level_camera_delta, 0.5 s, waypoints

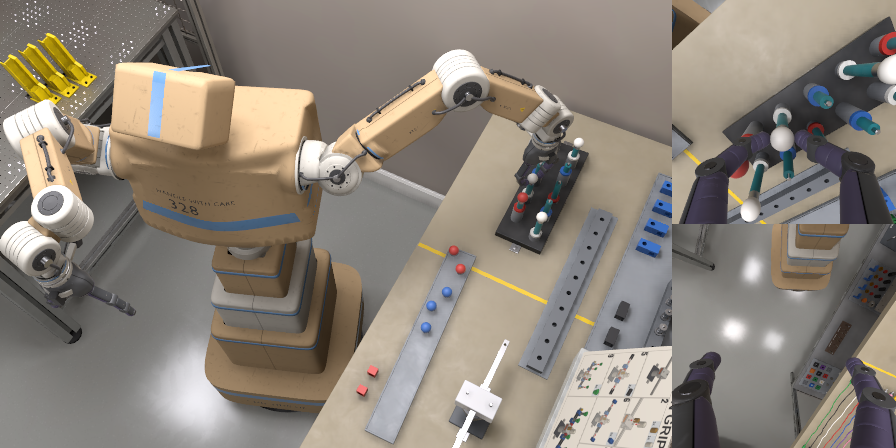R -546 1108 473, 0 100 0, 99 0 -14, 126, tips 0 -74 146, 0 74 147. L 362 1390 893, 0 100 -1, 89 0 46, 24, tips 0 19 145, 0 -22 146. Base. Camera 2365, -7 87 49, 100 8 0

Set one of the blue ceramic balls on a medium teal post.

R499500500i500500500 L474453469500507500511t500507500i500496500
